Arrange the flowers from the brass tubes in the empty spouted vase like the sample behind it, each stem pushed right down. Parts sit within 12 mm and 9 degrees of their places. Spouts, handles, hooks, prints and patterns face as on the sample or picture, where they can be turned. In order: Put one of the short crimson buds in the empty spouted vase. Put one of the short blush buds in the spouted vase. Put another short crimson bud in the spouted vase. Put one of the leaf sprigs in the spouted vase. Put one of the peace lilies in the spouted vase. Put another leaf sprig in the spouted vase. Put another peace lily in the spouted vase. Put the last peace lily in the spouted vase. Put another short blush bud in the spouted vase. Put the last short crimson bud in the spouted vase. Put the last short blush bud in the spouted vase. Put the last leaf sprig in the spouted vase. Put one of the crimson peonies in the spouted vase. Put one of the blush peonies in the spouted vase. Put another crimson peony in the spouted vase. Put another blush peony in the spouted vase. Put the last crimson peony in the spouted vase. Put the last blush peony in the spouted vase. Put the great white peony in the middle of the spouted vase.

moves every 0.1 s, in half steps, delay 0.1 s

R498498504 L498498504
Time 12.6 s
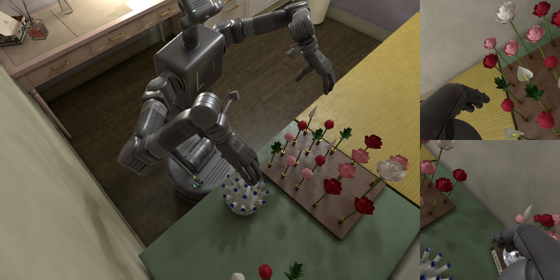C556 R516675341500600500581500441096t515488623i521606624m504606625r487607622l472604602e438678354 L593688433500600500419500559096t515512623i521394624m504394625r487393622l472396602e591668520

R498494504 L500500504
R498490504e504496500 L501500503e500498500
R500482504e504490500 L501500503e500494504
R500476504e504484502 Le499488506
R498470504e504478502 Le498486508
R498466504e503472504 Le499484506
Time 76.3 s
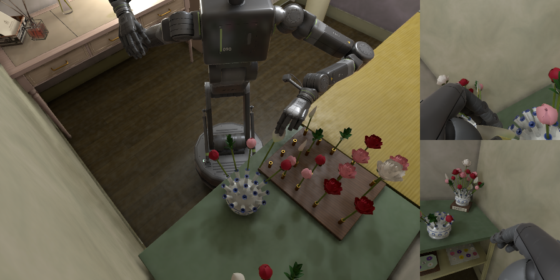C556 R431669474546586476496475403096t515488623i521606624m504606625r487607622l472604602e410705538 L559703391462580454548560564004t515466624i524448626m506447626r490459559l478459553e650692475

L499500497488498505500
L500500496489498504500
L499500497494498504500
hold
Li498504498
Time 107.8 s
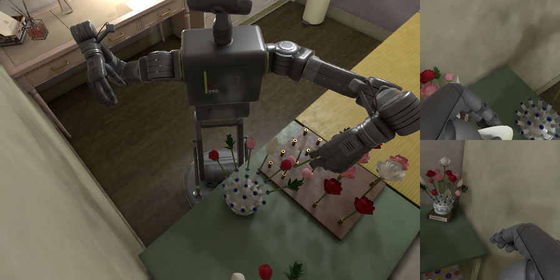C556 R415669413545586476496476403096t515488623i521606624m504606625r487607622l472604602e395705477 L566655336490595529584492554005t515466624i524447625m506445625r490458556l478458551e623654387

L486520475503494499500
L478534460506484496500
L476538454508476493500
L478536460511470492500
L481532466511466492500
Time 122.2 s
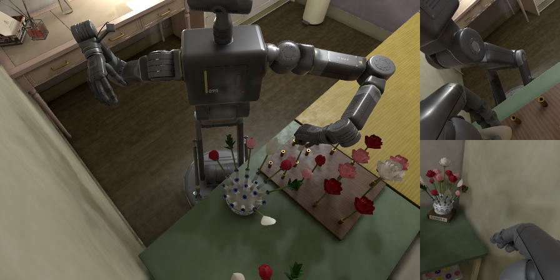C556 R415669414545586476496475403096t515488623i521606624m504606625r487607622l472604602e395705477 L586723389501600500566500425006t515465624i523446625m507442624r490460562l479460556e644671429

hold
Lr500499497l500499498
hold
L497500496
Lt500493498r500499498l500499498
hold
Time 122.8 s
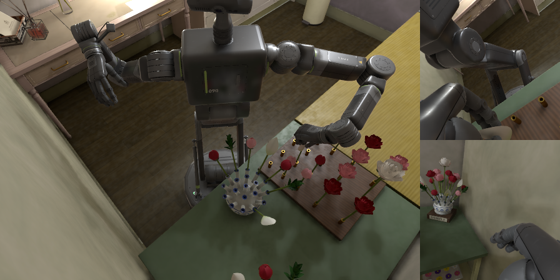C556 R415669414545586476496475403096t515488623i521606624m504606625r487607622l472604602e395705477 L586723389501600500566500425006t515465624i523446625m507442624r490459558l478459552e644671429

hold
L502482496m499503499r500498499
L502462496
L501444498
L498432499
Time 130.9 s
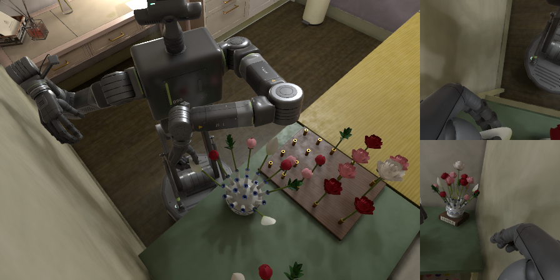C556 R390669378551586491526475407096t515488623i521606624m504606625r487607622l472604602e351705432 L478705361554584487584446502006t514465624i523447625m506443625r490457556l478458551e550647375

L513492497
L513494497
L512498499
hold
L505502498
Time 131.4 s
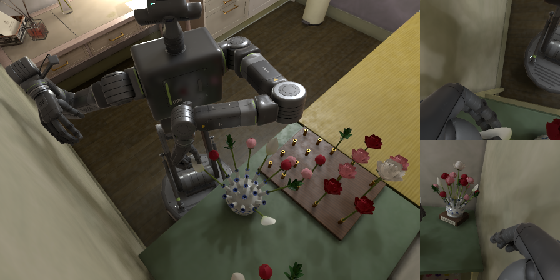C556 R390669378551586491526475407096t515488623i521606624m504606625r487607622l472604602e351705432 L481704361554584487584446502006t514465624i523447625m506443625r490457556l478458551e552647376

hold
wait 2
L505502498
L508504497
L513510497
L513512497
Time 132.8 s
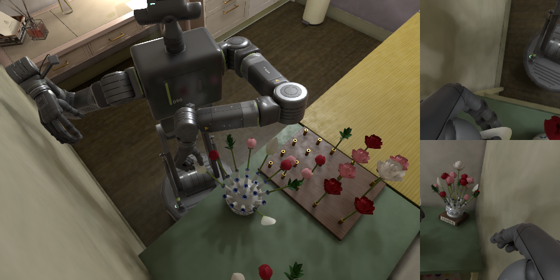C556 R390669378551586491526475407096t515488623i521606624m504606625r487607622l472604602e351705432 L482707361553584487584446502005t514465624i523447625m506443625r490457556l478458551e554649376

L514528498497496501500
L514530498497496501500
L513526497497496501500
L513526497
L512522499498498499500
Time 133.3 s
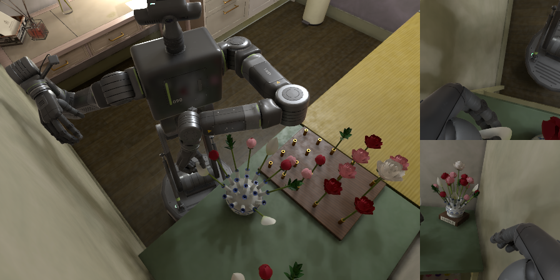C556 R390669378551586491526475407096t515488623i521606624m504606625r487607622l472604602e351705432 L484712361553584487585447505005t514465624i523447625m506443625r490457556l478458551e556652377

L510518498498498499500
L508512497
hold
hold
hold
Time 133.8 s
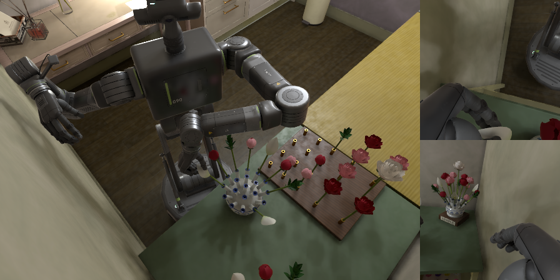C556 R389669378551586491526475407096t515488623i521606624m504606625r487607622l472604602e351705432 L485715361554583487584447506005t514465624i523447625m506443625r490457556l478458551e556653377

L507502499t501495499i500503499m500502500
L504500497t500498500i500501500m500501500
L504498497t500501500i500499500m500499500
L501496498t500501500i500499500
L495486502t500502500i500498500m500498500
L485472504t500502500i500497500m500497500
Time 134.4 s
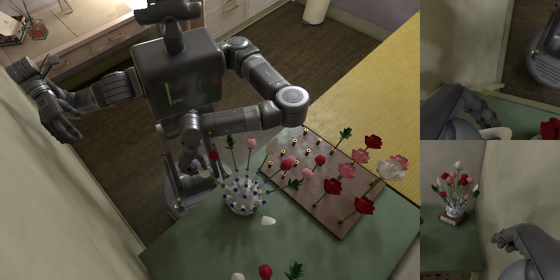C556 R390669377551586491526475407096t515488623i521606624m504606625r487607622l472604602e351705432 L485715360554583487584447506008t514466625i523446625m506441625r490457556l478458551e556653377

L479452505499498502500t500505500i500493500m500494500r500501501l500501501
L486440506496496503500t501510500i500486500m500489500r500501502e486460502
L515438505493490505500t501514500i500482500m500485500r500502506l501502505
L547444505489482508500t501515500i500482500m500484500r500501504l501501504
L565458504486476511500m500491500r500501507l501501506
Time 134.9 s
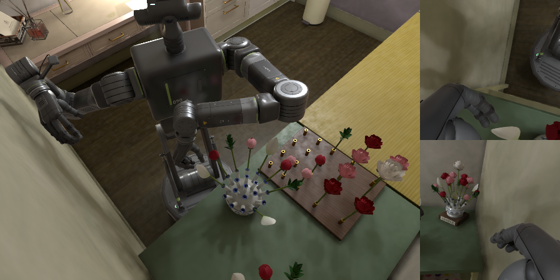C556 R389669377551586491526475407096t515488623i521606624m504606625r487607622l472604602e351705432 L483702362552584486585449512037t515479625i523428625m506426625r490459560l478460554e558644379

L567472500483472512500
L561484499483468512500r500501503l500501503
L553488497485468513500r500500502
L549490496485468513500l500500501
L549492496485468513500
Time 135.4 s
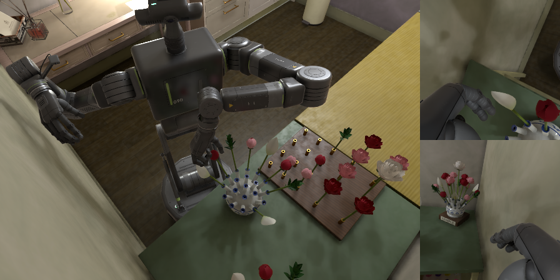C556 R390669378551586491526475407096t515488623i521606624m504606625r487607622l472604602e351705432 L498696362546588487583462541052t515487625i523420625m506420625r491460566l479461559e574643391

L550494498486468511500
L552494499486466511500
L552496499486466511500
L551498496486466511500e538504544
L551498496487466512500e536506545
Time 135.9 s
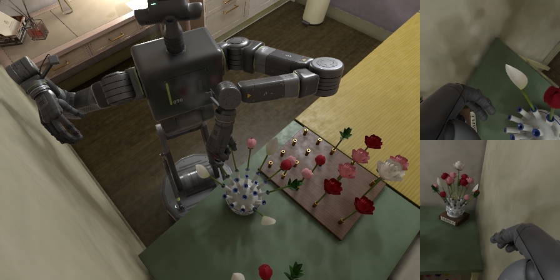C556 R390669378551586491526475407096t515488623i521606624m504606625r487607622l472604602e351705432 L510695362541591488570477568052t515487625i523420625m506420625r490459566l479461560e586645402

L551498496487466512500e533506546
L551502496489466513500
L551502496490466511500
L551502496490466511500
L551504496490466511500
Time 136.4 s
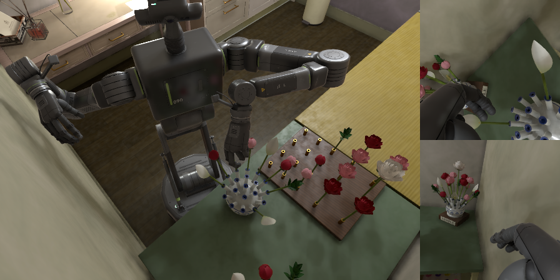C556 R390669378551586491526475407096t515488623i521606624m504606625r487607622l472604602e351705432 L521695362535593490550490586052t515487625i523420625m506420625r490459566l479461560e592647411

L550506498490466511500
L550506498490464511500
L550506498492464512500
L551508496493464510500
L551508496493466510500
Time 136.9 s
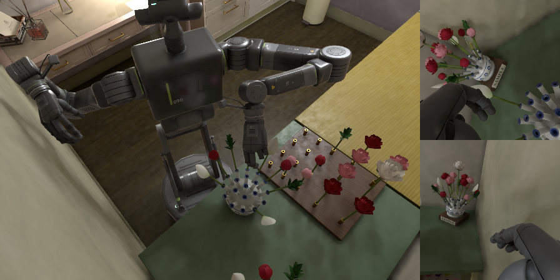C556 R390669378551586491526475407096t515488623i521606624m504606625r487607622l472604602e351705432 L533696361528596492521502598052t515487625i523420625m506420625r490459566l479461560e598652421

L551508496495464511500
L548510497495464511500
L548510497495464511500
L548512497495464511500e507506526
L549512496495464511500
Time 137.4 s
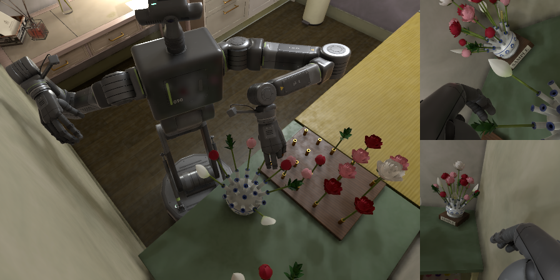C556 R390669378551586491526475407096t515488623i521606624m504606625r487607622l472604602e351705432 L546699361520598495486508599052t515487625i523420625m506420625r490459566l479461560e601656430

L549512496497464510500
L548512497497464510500
L547512496497464510500
L547514496497464510500
L548516497499464511500
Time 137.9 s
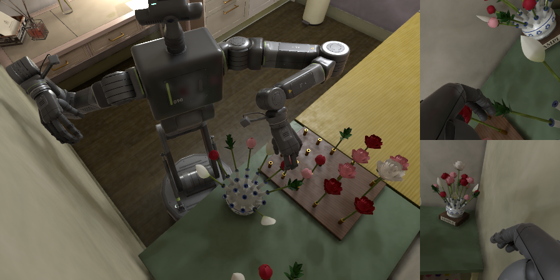C556 R390669378551586491526475407096t515488623i521606624m504606625r487607622l472604602e351705432 L558703360512599497455508589052t515487625i523420625m506420625r490459566l479461560e602659435

L548516497499464511500
L551518496500464509500
L557520497500464509500
L567528496502466510500
L576532496502468510500e504504524
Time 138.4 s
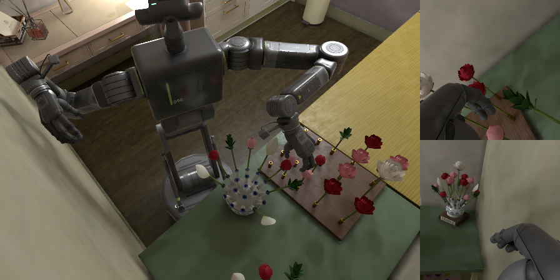C556 R390669378551586491526475407096t515488623i521606624m504606625r487607622l472604602e351705432 L571707360504600499428503570052t515487625i523420625m506420625r490459566l479461560e603662439

L569534496502478505500
L555528498501488503500
L530518497
hold
L501500498
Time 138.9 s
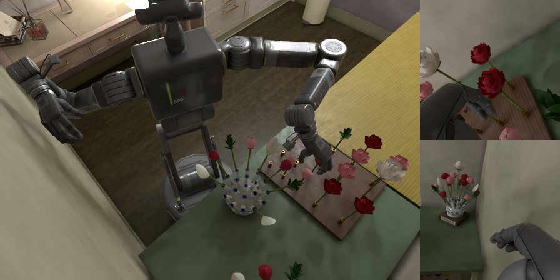C556 R390669378551586491526475407096t515488623i521606624m504606625r487607622l472604602e351705432 L584714360499600500419499559052t515487625i523420625m506420625r490459566l479461560e604663443

hold
hold
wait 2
L499500497
hold
hold
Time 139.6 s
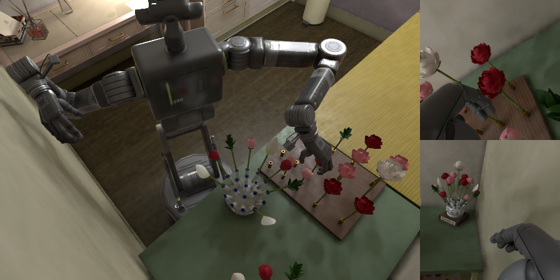C556 R390669378551586491526475407096t515488623i521606624m504606625r487607622l472604602e351705432 L583714360500600500419500559052t515487625i523420625m506420625r490459566l479461560e604663443

hold
L499518497t500495500i501505500m500505500
L499538497
L501550498t500495500i500505500m500505500
L501546498t500495500i500505500m500504500
L501536498t500496500i500505500m500504500
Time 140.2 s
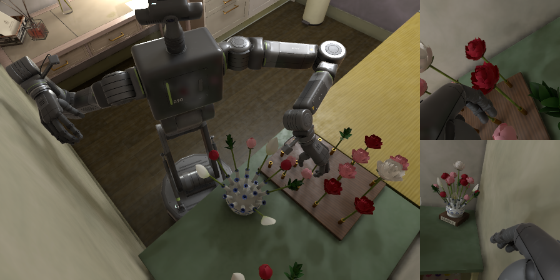C556 R390669378551586491526475407096t515488623i521606624m504606625r487607622l472604602e351705432 L583720360500600500420500559043t515482625i524425625m506425625r490459566l479461560e604665442

L501526498498500499500t500495500i500505500m500504500
L501514498t500495499i500505500m500504500
Lt500498499i500505500m500504500
Lt500496499i499501500m500501500r500500499
Lt501490498i499502499m500502499r500500497l500500498
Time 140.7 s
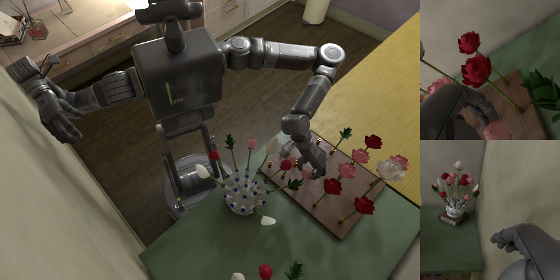C556 R390669378551586491526475407096t515488623i521606624m504606625r487607622l472604602e351705432 L583726359500600499419501559033t515479624i524432626m506431625r490459566l479461560e603667442

Lt501489498l501500497
Li500504499m500503499r499500497
Lt500492499i500505499m500504499r499500497l501499497
Lt500493499r500500497
Lr500500497l500500498
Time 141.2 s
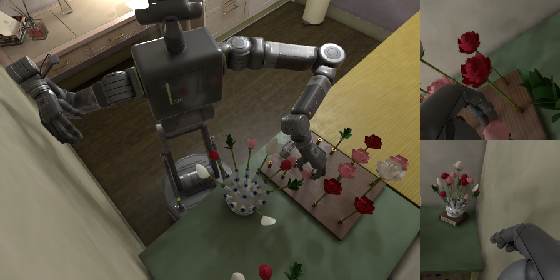C556 R390669378551586491526475407096t515488623i521606624m504606625r487607622l472604602e351705432 L583726360500600499420501559030t515476624i524431625m506430625r490459562l479460556e603667442

Lr500499497l500500498
hold
L503492499t501489498i499506499m500505499r500499497l500499498
L503474499t501487497l500499498
L501452498t501486497i499507498m500506498r500499498
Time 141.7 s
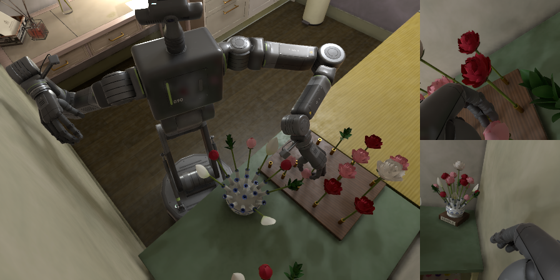C556 R390669378551586491526475407096t515488623i521606624m504606625r487607622l472604602e351705432 L583725360500600500420500559028t515475624i524432625m506431625r490458557l478460552e604667442

L501436498i499508498m500507498l500499499
L497420496500502500500r500499499e502468501
L494402495501506498500
L486390493503514495500
L476386490506522492500
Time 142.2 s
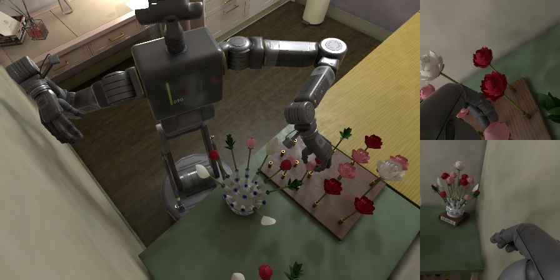C556 R390669378551586491526475407096t515488623i521606624m504606625r487607622l472604602e351705432 L582705359501600500421501561026t515474624i524433625m506433625r490457556l478458551e604659442

L465394489507528490500
L458406486507530490500
L450416484508534488500e491460464
L444424483508536488500e485452459
L437434482510536489500e483458453
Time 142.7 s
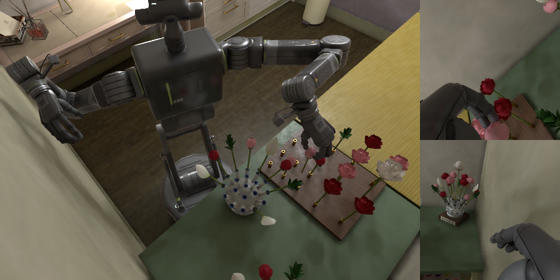C556 R390669378551586491526475407096t515488623i521606624m504606625r487607622l472604602e351705432 L574683357510599503437503578025t515474624i524434625m506433625r490457556l478458551e602652435

L429442480510534489500e477458444
L424454478512534490500
L419460475512534490500
L412472474512534490500
L411482476513534491500
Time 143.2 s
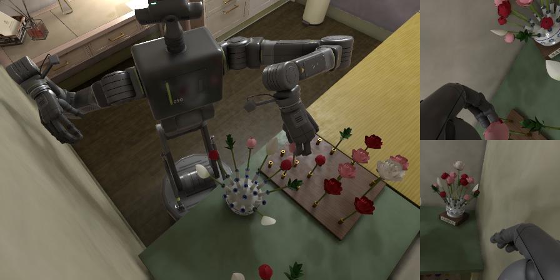C556 R390669378551586491526475407096t515488623i521606624m504606625r487607622l472604602e352705432 L555668353521597508465500594025t515473624i523434625m506433625r490457556l478458551e595641421

L411494476513534491500
L411504476515534492500e450476435
L411514476515534492500
L413522477515532492500
L415532478517532493500
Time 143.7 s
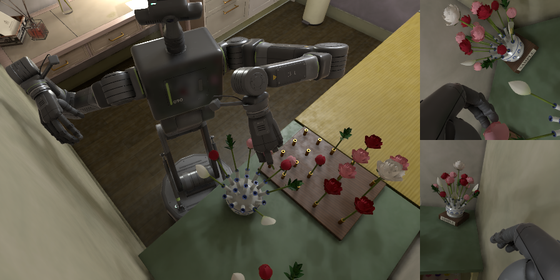C556 R390669378551586491526475407096t515488623i521606624m504606625r487607622l472604602e351705432 L530668347534593512497489599025t515473624i523434625m506433625r490457556l478458551e580634400

L420536478520532492500
L420542478520532492500
L423548479519532494500
L425552480519532494500e437512451
L427554481521530495500
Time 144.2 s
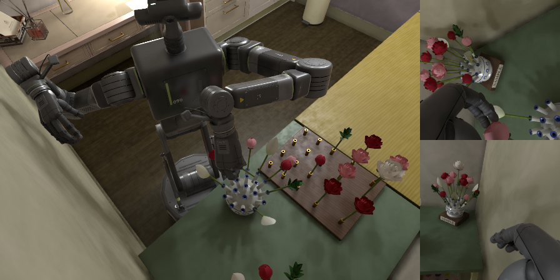C556 R390669377551586491526475407096t515488623i521606624m504606625r487607622l472604602e351705432 L509678342545588516523471593025t515473624i523434625m506433625r490457556l478458551e564637385

L427558481521528495500
L423568479521528495500
L424572478518524496500
L425574480513518497500
L437570484507512499500t502488497
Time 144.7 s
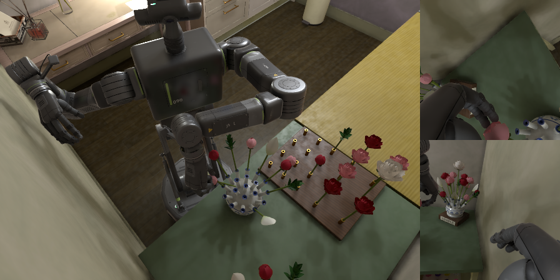C556 R390669377551586491526475407096t515488623i521606624m504606625r487607622l472604602e351705432 L491693337553582520540455580025t515473624i523434625m506433625r490457556l478458551e549644376

L452558489504508500500
L474538494
L492518498
L501504498
hold
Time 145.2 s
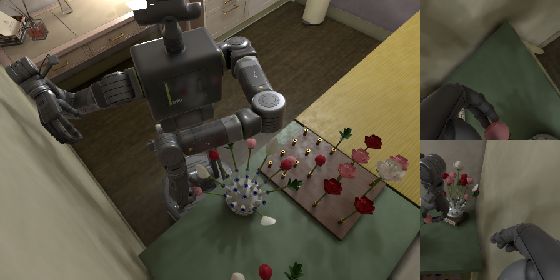C556 R390669377551586491526475407096t515488623i521606624m504606625r487607622l472604602e351705432 L480705335555581520544451575025t516473624i524434625m506433625r490457556l478458551e538651371

hold
L503498499
hold
L504498500
L506498501
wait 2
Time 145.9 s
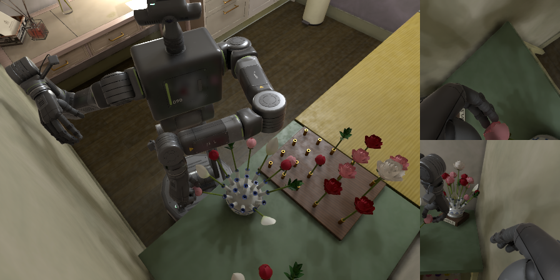C556 R390669378551586491526475407096t515488623i521606624m504606625r487607622l472604602e351705432 L480705335555581520544452575025t516473624i524434625m506433625r490457556l478458551e539651371

hold
L504502502497502501500
L504508504
L509512504497502501500
L512514504
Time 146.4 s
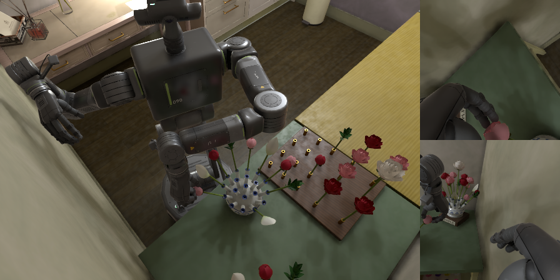C556 R390669378551586491526475407096t515488623i521606624m504606625r487607622l472604602e351705432 L480706336555582518545453576025t516473624i524434625m506433625r490457556l478458551e539651371

L514514503
L516516504
L518520504
L518524504e514508503
L521526506e516508504
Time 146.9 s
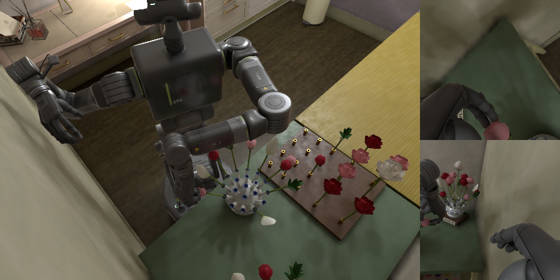C556 R390669378551586491526475407096t515488623i521606624m504606625r487607622l472604602e351705432 L483710337555582517546453576025t516473624i524434625m506433625r490457556l478458551e543653372

L523528507e518510504
L523532507e518516504
L521526506e516514504
Re500500500 L518518504e510508503
L513512502
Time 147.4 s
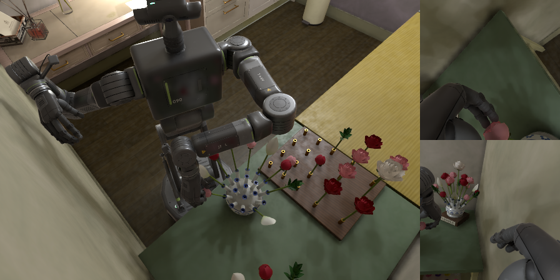C556 R390668378551586491526475407096t515488623i521606624m504606625r487607622l472604602e352705432 L488717338555582517546453576024t516473624i523434625m506433624r490457556l478458551e547656373

hold
hold
hold
hold
L504500500t500494499i500503500m500503499
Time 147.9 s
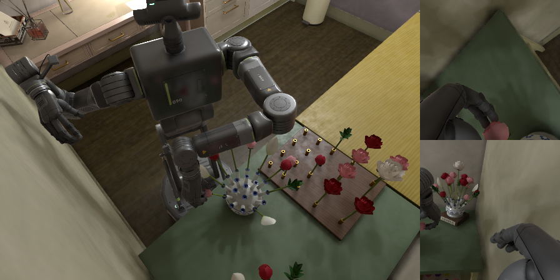C556 R390669378551586491526475407096t515488623i521606624m504606625r487607622l472604602e351705432 L488717338555582517546453576024t516473624i523434625m506434624r490457556l478458551e548656373

L498494499t500501500i500501500m500501500
L491482496i500499500m500499500
L483470494t500501500i500498500m500498500
L487458496498500499500t500501500i500497500m500497500
L500452500t500506500i500493500m500493500r500502502l500501501
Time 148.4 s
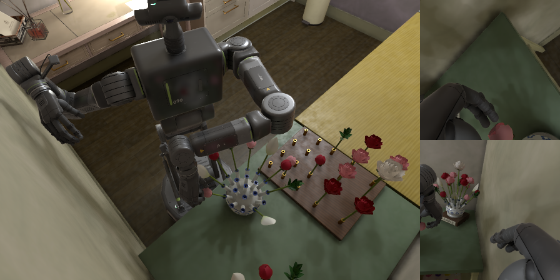C556 R390669377551586492526475407096t515488623i521606624m504606625r487607622l472604602e351705432 L485712338555582517545453576028t515475624i524431625m506431624r490457556l478458551e545654373

L535450511495496502500t500511500i500489500m500489500r500502506l500501503
L570450521489490504500t500510500r500500505l501503504
L591454528482482504500r500501503l501501505
L592460530476478504500i500498500m500498500r500500502e586472547
L584470529474474503500r500500502l500500503e572472547
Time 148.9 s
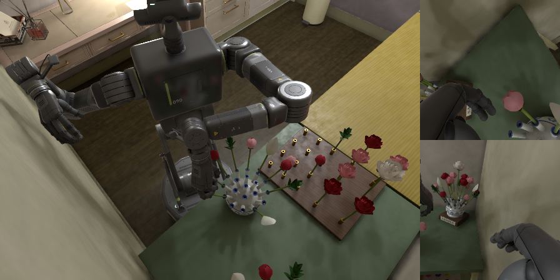C556 R390669378551586491526475407096t515488623i521606624m504606625r487607622l472604602e351705432 L501701343551585513538465585050t515486624i524421625m507420625r490459562l479461557e561647380

L577474525476474504500r500500502
L573478523475472505500r500500502l500500502
L573482523475472505500r500500502
L577486525478470504500
L579488526478470504500r500501502
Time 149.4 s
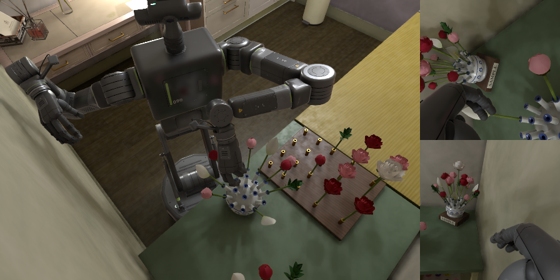C556 R390669378551586491526475407096t515488623i521606624m504606625r487607622l472604602e351705432 L517696348546589505519485597051t515486624i524420625m507420625r490459565l478461559e575645391

L577490525479470503500
L579492526479468503500
L580496524480468504500e545508558
L580502524482468504500e543506562
L580506524482466504500
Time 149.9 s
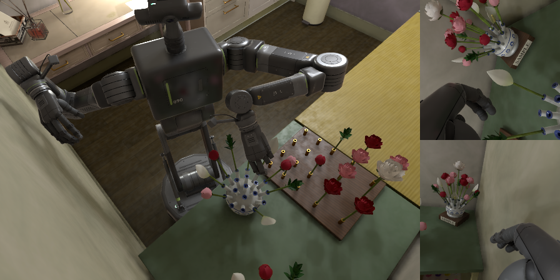C556 R390669378551586491526475407096t515488623i521606624m504606625r487607622l472604602e351705432 L539694355541591500489505599051t515486624i524420625m507420625r490460566l478461559e590647408

L580508524482466504500
L580512524484466505500
L578516523487466504500
L578520523487464504500
L578522523488464505500
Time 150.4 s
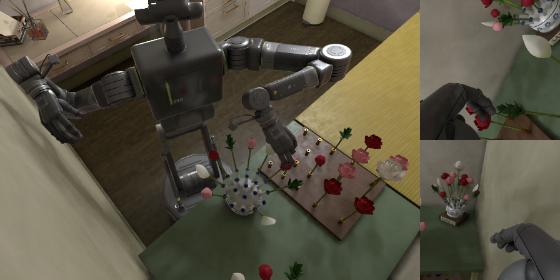C556 R390669378551586491526475407096t515488623i521606624m504606625r487607622l472604602e351705432 L558697362537593498459518589051t515486624i524420625m507420625r490460566l478461559e599653424

L578524523490462506500e519520556
L578526523491462504500e514516552
L580530522491462504500e513520554
L584534524493464505500e512522560
L589540527495470506500e510522570
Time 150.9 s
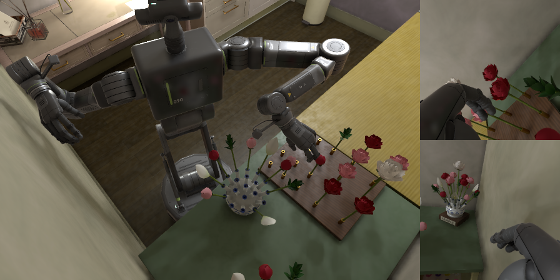C556 R390669378551586491526475407096t515488623i521606624m504606625r487607622l472604602e351705432 L576704367533594502434522572051t515486624i524420625m507420625r490460566l478461559e602657435

L589544527497476505500e507520571
L576540522498484504500e504514560
L556532517
L530520508500498500500
hold
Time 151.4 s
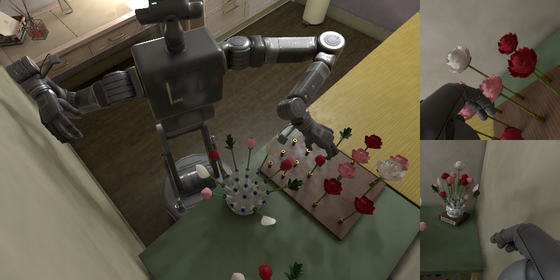C556 R390668378551586491526475407096t515488623i521606624m504606625r487607622l472604602e351705432 L595714374529596504423520560051t515486624i524420625m507420625r490460566l478461559e604662452

hold
hold
hold
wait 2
L500500496
hold
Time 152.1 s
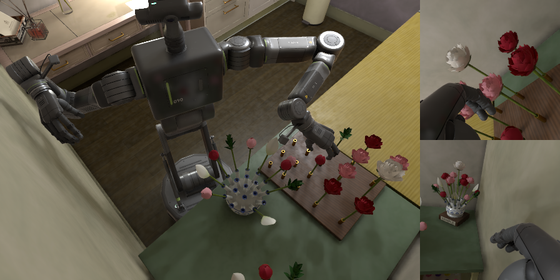C556 R390669378551586491526475407096t515488623i521606624m504606625r487607622l472604602e351705432 L594714374529596504423521560051t515486624i524420625m507420625r490460566l478461559e604662452

hold
hold
L507522499t500495500i500505500m500504500
L515542501
L520552501t500495500i500505500m500504501
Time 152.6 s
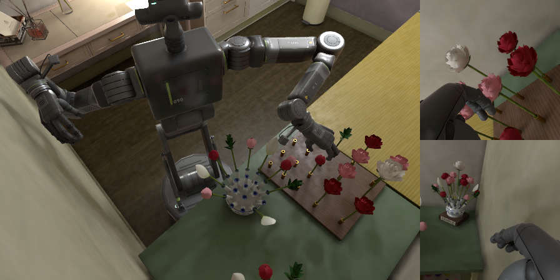C556 R390669378551586491526475407096t515488623i521606624m504606625r487607622l472604602e351705432 L595715373529596504423521560049t515485624i524421625m507421625r490460566l478461559e604662452

L518546500t500496500i500505500m500504501
L512536499m500504500
L507526499500498500500t499497500i500504500m500505500
Lt499497500i500504500m500505500
L503504499t500497500i500504500m500505500
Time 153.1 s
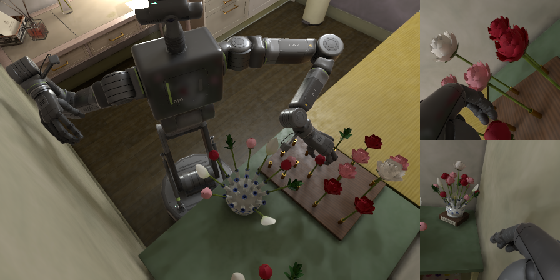C556 R390669378551586491526475407096t515488623i521606624m504606625r487607622l472604602e351705432 L598726374529596505422521559035t515479624i524430625m506428625r490460566l478461559e604665452

Lt500501500i500504500m500499500
Lt501498500i499500500m500501500
L501502498t501493499i500501500m500503499r500499498l501500499
Lt501490498i500502499m500505498r500500497l501500497
Li500503499
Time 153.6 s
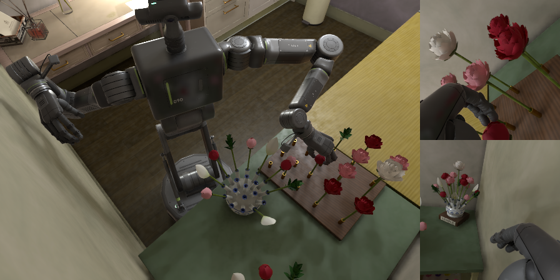C556 R390669378551586491526475407096t515488623i521606624m504606625r487607622l472604602e351705432 L598726374529596505422521559033t515478624i524431625m507429625r490460565l479461559e604665452

Li499504499m500506499r500500497l501500497
Lr500500497
Lr500500497l500500498
Lr499500497l500500498
L501490498t500488498i500505499m499506498l500500498
